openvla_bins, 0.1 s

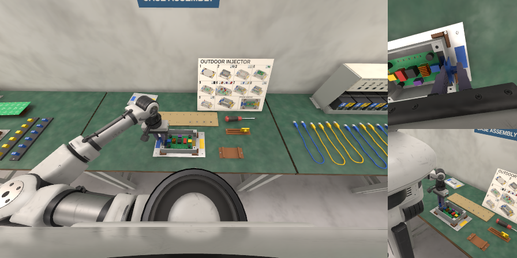R -170 46 660, 1 58 81, -100 -1 2, 19. Base. Head 0 55. Camera 628, 0 -57 -82

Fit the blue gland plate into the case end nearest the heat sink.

128 130 131 128 128 128 0 128 128 128 128 128
